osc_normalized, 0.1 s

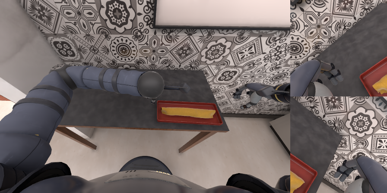R 420 -419 141, 0 0 -100, 100 -1 0, 40, tips 15 19 124, 23 75 125, 6 75 125, -10 40 66, -21 39 60. L 424 -18 141, 0 0 -100, -100 2 0, 40, tips 15 -19 125, 24 -75 125, 7 -75 125, -10 -40 66, -22 -39 59. Base. Head 3 53. Camera 124 4 545, 60 3 -80, 5 -100 0

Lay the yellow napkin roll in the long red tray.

[0.000, 0.000, 0.000, 0.000, 0.000, 0.000, 0.16, 0.000, 0.000, 0.000, 0.000, 0.000, 0.000, 0.000, 0.000, 0.000, 0.000, 0.000, 0.000, 0.000, 0.000, 0.000, 0.000, 0.000, 0.000, 0.000, 0.000, 0.000, 0.16, 0.000, 0.000, 0.000, 0.000, 0.000, 0.000, 0.000, 0.000, 0.000, 0.000, 0.000, 0.000, 0.000, 0.000, 0.000, 0.000, 0.000, 0.000, 0.000, 0.000]
